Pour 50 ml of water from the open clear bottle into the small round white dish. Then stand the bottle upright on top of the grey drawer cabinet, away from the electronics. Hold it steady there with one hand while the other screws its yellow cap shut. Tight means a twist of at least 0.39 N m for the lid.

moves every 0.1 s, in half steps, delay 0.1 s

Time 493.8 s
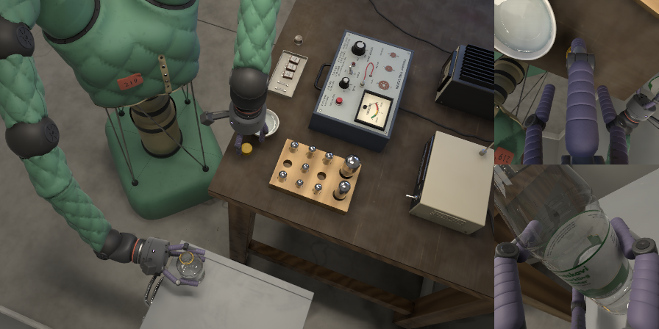C565 R478775310598506481481500402081e393696361 L506733380500600500556500417064e509603435

R500504503 L503544503
R500504503 L503544503
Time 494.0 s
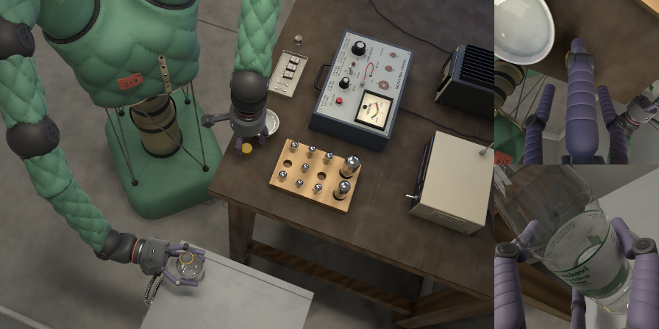C565 R478775310598506481481500402081e394697361 L506736380500600500556500417064e509605434

R500504503 L501538501
R499502501 L500530503
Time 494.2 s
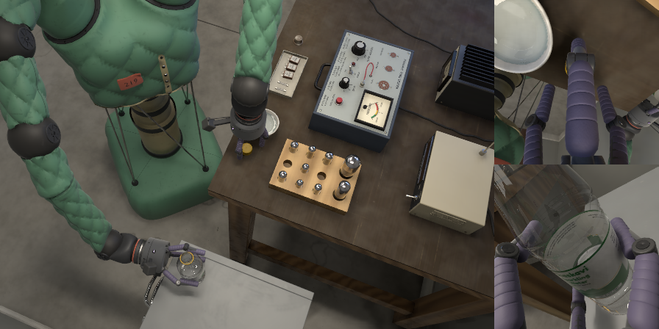C565 R478776310598506481481500402081e394698361 L507741380500600500556500417064e510608432

R499502501 L500524503
R499502501
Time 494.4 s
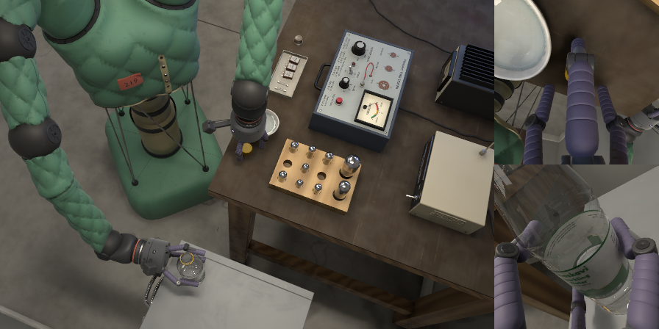C565 R478777310598506481481500402081e394698362 L507743381500600500556500417064e511610431

R499502501
R499502501500498500500 L499500501500500500500
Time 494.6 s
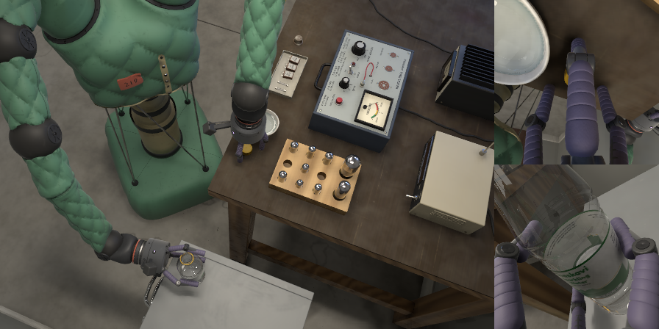C565 R478777310598506481481500402081e394699362 L507745381500600500556500417064e511611431

hold
L499498501500500500460
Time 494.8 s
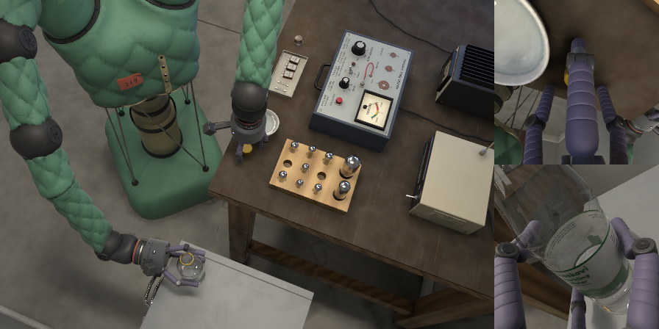C565 R478777310598506481481500402081e394699362 L507745381500600500556500417064e511611430

L499498501500500500460
R500500503 L500498503500500500460
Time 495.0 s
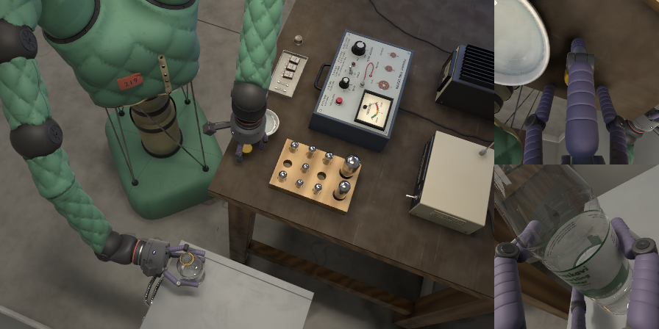C565 R478777310598506481481500402081e394700362 L507745381500600500556500417064e511612430

hold
hold
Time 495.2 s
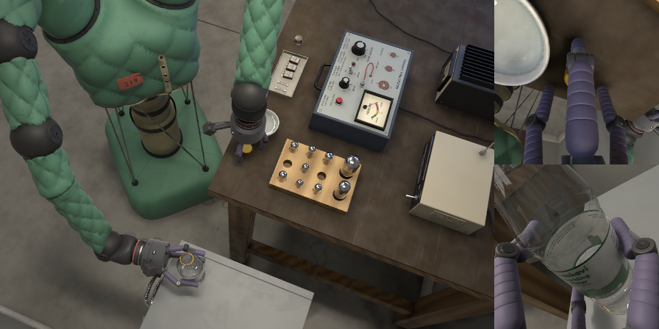C565 R478777310598506482481500402081e394700362 L507745381500600500556500417064e511612430

L499496501
hold
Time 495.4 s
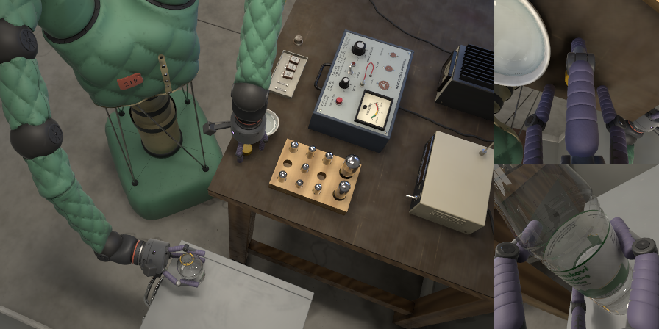C565 R478777310598506481481500402081e394700362 L507745381500600500556500417064e511612430

L500496500500500500460
L500496500500500500460
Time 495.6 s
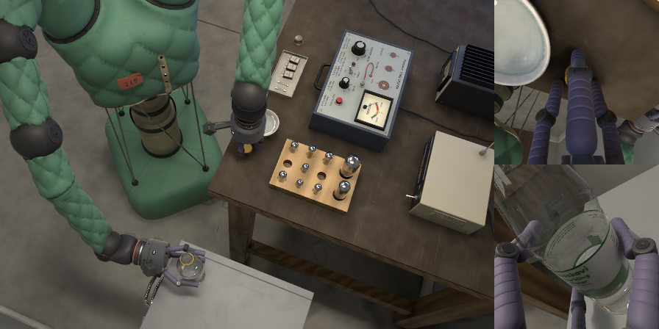C565 R478777310598506481481500402081e394700362 L507745381500600500556500417032e511612430

hold
hold
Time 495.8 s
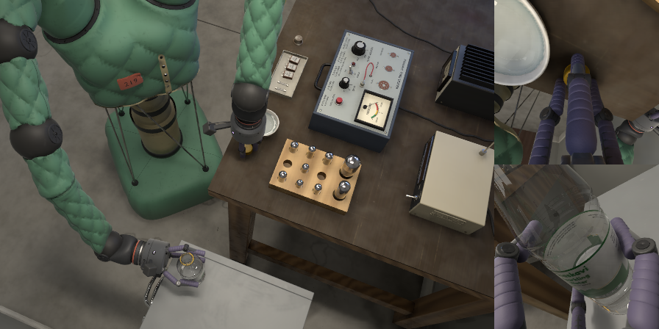C565 R478777310598506481481500402081e394700362 L507745381500600500556500417030e511612430

L499498501
hold
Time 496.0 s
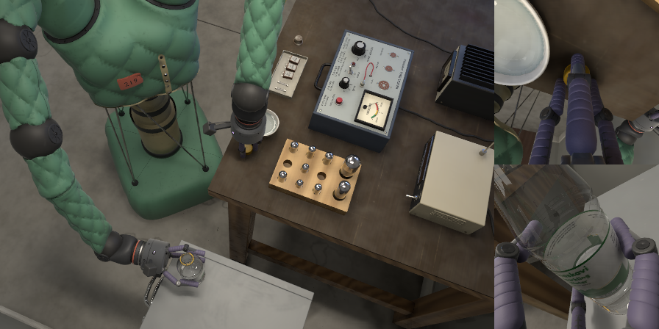C565 R478777310598506481481500402081e394700362 L507745381500600500556500417030e511612430

hold
L500486503
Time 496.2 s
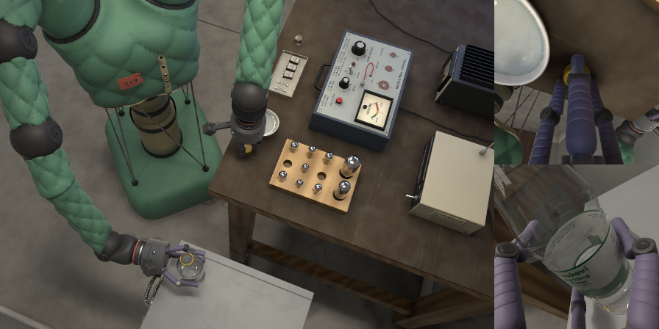C565 R478777310598506481481500402081e394700362 L507745381500600500556500417030e511612430

L499470499
L492448486500496500500
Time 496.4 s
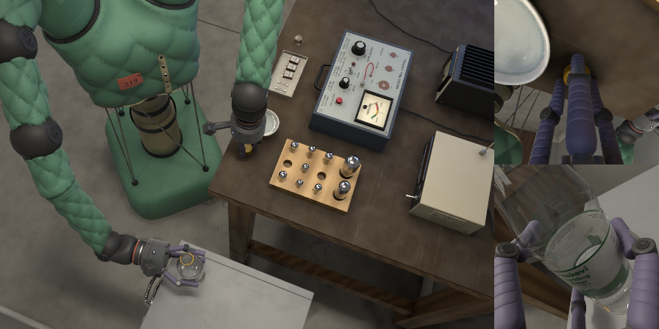C565 R478777310598506481481500402081e394700362 L507744381500600500556500417030e511612430

L483436466500492500500
L468442436500486500500
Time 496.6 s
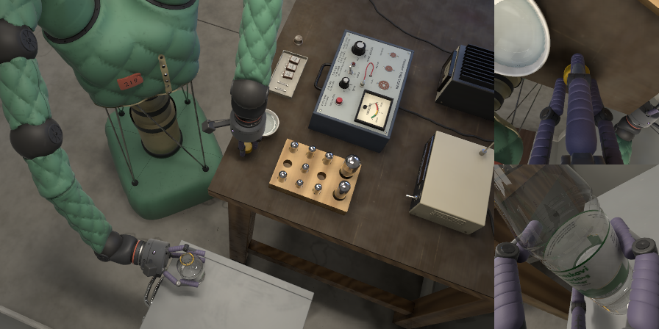C565 R478777310598506481481500402081e394700362 L506740380500600500557500418030e510609431

L454460408500482500500
L444478389500478500500
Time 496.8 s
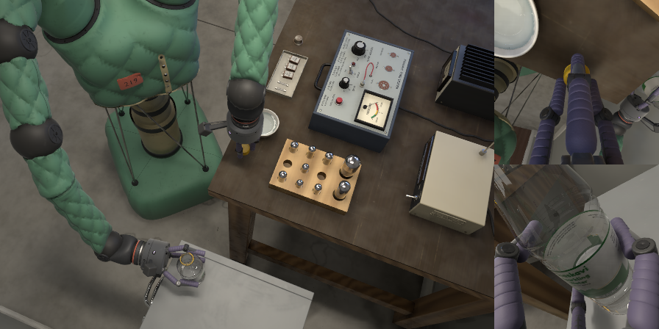C565 R478777310598506481481500402081e394700362 L505736376500600500559500419030e508607431

L442488381500478500500
L442490378500476500500
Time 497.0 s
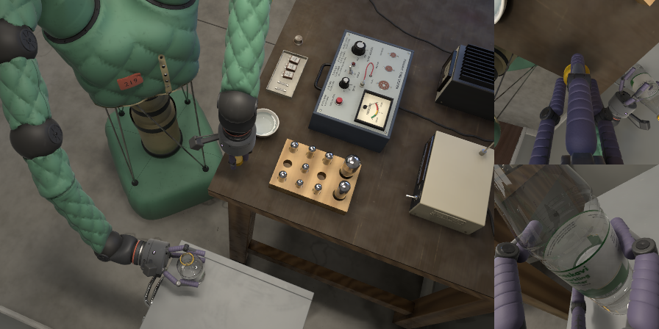C565 R478777310598506481481500402081e394700362 L499734365500600501565500424030e505608426

L442490378499476501500
L440490376497476500500
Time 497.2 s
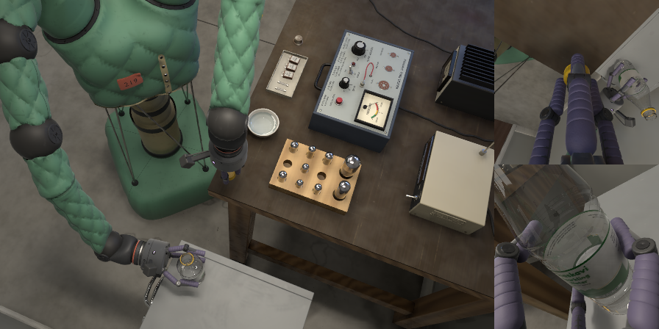C565 R478777310598506481481500402081e394700362 L496734358500600501568501427030e501611420

L439492378497476500500
L439492378497476500500
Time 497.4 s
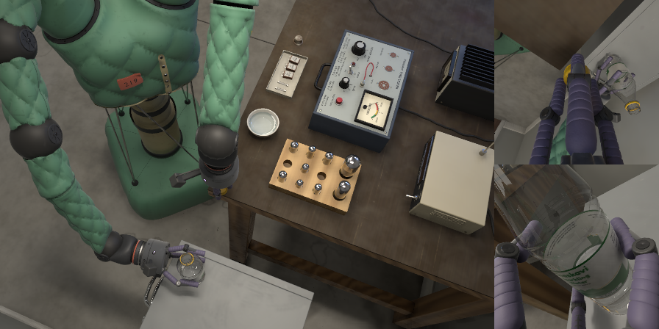C565 R478777310598506481481500402081e394700362 L490733345500600501574500433030e497615414

L440492379497476500500
L442492381499476501500
